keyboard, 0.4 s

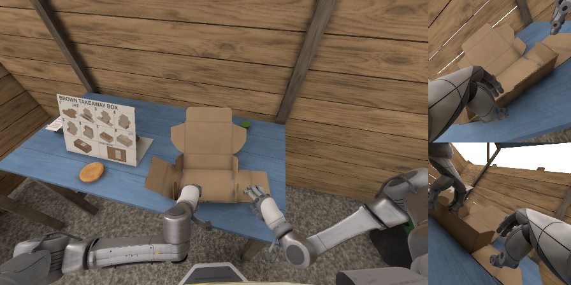R 141 684 278, -34 71 62, -28 -71 65, 53, tips 13 16 134, 25 86 135, 6 86 135, -12 86 131. L -73 705 282, 1 99 16, -10 16 -98, 36, tips 14 -25 134, 24 -77 135, 6 -76 135, -11 -76 132. Base. Camera 765, 0 76 65, 100 0 0

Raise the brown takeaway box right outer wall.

L> x11 thumb 0 -3 0 index 0 3 0 middle 0 6 0 ring 0 6 0
